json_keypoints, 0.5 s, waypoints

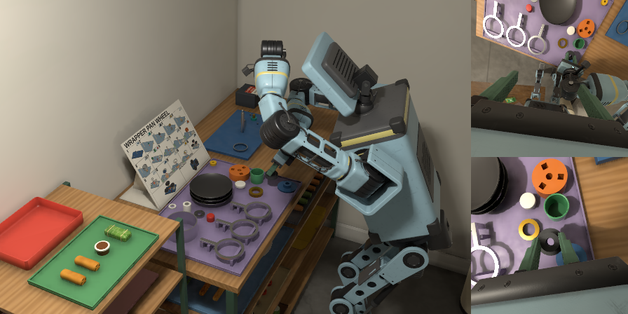R 431 -43 922, 46 -7 -88, -16 -99 0, 33. L 425 76 1266, 1 0 -100, 0 -100 0, 110. Base. Camera 25 1818 2193, 24 -81 -54, -96 -29 0
{"right": {"points": [375.5, -33.8, 1028.4, 435.3, -16.6, 922.4, 426.8, -68.9, 922.3]}, "left": {"points": [424.6, 76.4, 1386.4, 425.3, 11.0, 1266.6, 425.2, 141.0, 1266.2]}, "base": [0.0, 0.0, 0.000]}

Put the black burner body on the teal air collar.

{"right": {"points": [449.1, -217.0, 1034.3, 506.2, -216.4, 928.3, 502.9, -236.3, 928.3]}, "left": {"points": [424.4, 76.6, 1386.0, 425.0, 11.4, 1266.1, 424.9, 141.4, 1265.9]}, "base": [0.0, 0.1, 0.000]}
